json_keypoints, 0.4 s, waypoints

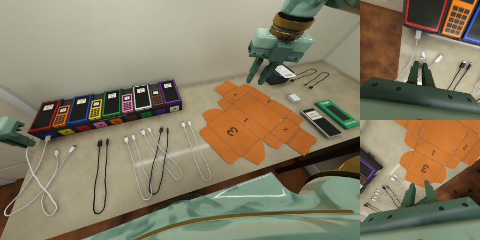R 407 -328 1033, 0 0 -100, -50 -87 0, 24. L 489 455 866, 1 -1 -100, -1 -100 1, 11. Base. Camera 175 -20 1266, 54 -16 -83, -28 -96 0
{"right": {"points": [407.2, -328.6, 1152.7, 418.3, -308.9, 1032.7, 396.3, -347.4, 1032.6]}, "left": {"points": [487.5, 456.4, 985.9, 488.9, 439.4, 866.1, 489.3, 470.2, 865.7]}, "base": [0.0, 0.0, 0.000]}

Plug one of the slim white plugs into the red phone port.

{"right": {"points": [407.5, -328.8, 1152.4, 418.5, -309.2, 1032.4, 396.5, -347.7, 1032.3]}, "left": {"points": [516.1, 470.6, 958.7, 520.1, 457.7, 838.8, 520.4, 483.2, 838.7]}, "base": [0.1, 0.0, 0.000]}
